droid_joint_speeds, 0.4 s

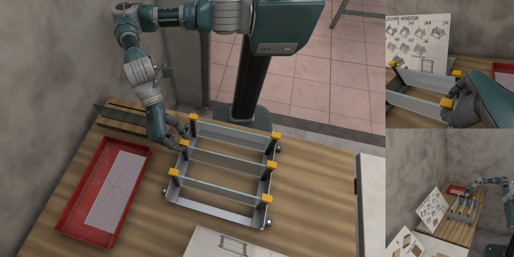R joints 121 94 -111 118 -84 46 -130, 488 -283 147, 15 64 -76, 97 -22 1, 9, tips 15 30 124, 16 63 126, 6 45 63, -10 42 56, -22 41 51. Torso joints 590. Camera 766 -203 731, -48 -8 -87, -6 100 -6

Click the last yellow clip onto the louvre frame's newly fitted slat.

[0.08, 0.03, 0.17, -0.08, 0.16, 0.25, -0.09, 0.71, 0.000, -0.037, 0.000, -0.002, 0.039, 0.000, 0.000, 0.000, 0.017, 0.001, -0.004, 0.019, -0.002, -0.001, 0.009, 0.000]
